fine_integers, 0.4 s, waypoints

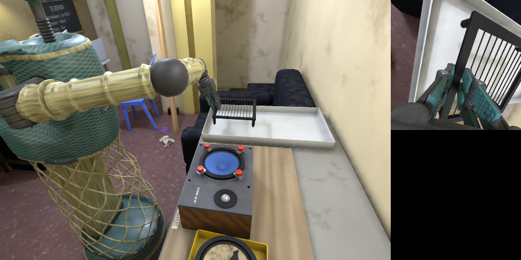R 591 375 986, 38 3 -93, 92 7 38, 17. Base. Camera 854 -664 1551, -30 78 -56, 95 31 -8
59053,37463,98637,19383,20946,4141,1671,0,0,0

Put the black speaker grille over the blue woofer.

59448,32410,107884,19370,20910,4165,0,3,0,1
